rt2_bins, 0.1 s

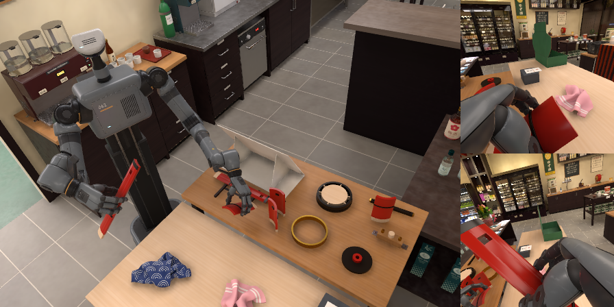R 628 -203 465, -1 74 -67, 100 0 -1, 23, tips 21 16 126, 26 70 127, 6 39 103, -15 69 123. L 700 201 139, 20 -53 -83, -97 -25 -8, 75, tips 16 -1 124, 28 -92 125, 6 -92 124, -14 -43 56. Base. Camera 1557 -249 1361, -64 35 -68, 57 82 -12

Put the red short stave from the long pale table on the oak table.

0 128 128 128 128 128 128 235 128 128 128 128 128 128 128 128 128 128 128 128 130 131 132 118 119 133 95 128 128 128 128 128 128 128 128 128 128 128 128 128 128 128
